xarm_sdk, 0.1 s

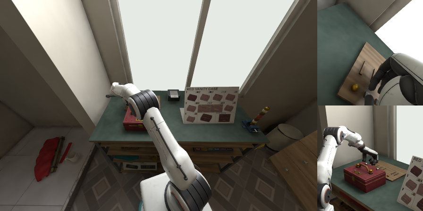R 799 152 24, -14 -14 -98, 92 -38 -7, 2, tips 24 50 155, 26 84 156, 9 61 105, -14 57 94, -30 55 85. Base. Camera 22 132 708, 70 -22 -68, -30 -95 0
arm.set_servo_cartesian([798.9, 152.1, 24.2, -175.7, 10.5, 68.3])
arm.set_gripper_position(12)
arm.move_thumb(24.2, 49.6, 155.1)
arm.move_index(25.6, 84.3, 156.4)
arm.move_middle(8.9, 61.4, 105.1)
arm.move_ring(-13.9, 57.1, 94.2)
arm.move_little(-30.4, 55.5, 85.1)
base.move(0.0, 0.0, 0.0)

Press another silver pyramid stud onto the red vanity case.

arm.set_servo_cartesian([799.6, 152.0, 17.4, -175.7, 10.6, 68.4])
arm.set_gripper_position(10)
arm.move_index(25.5, 84.1, 156.3)
arm.move_middle(8.8, 61.9, 105.3)
arm.move_ring(-14.0, 57.8, 93.6)
arm.move_little(-29.9, 55.5, 84.4)
